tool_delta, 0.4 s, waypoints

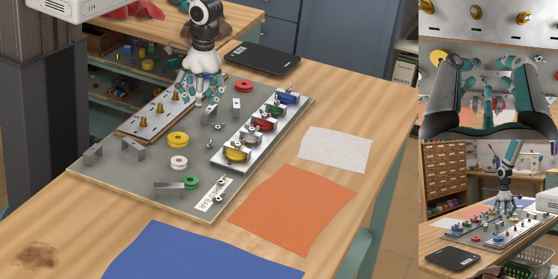R 35 906 1666, 0 100 1, 97 0 25, 54, tips 0 -35 147, 33 -11 146, 21 28 146, -21 28 146, -34 -11 146. Camera 997, 4 53 85, 100 -7 0

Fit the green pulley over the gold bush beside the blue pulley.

R343449499500499494501t500500500i500500500m500500500r500500500l500500500
